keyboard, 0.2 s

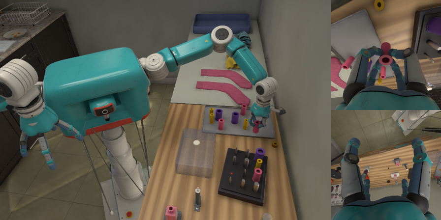R -344 483 435, 0 100 0, 95 0 32, 126, tips 0 -73 123, 72 0 123, 0 72 123, -72 0 123. L 365 840 821, -1 100 1, 26 1 -97, 21, tips 0 17 121, 17 0 122, 0 -17 122, -17 0 122. Base. Camera 969, -5 66 75, 100 8 0

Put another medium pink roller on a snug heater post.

L> a21 r13 s38 q2 x15
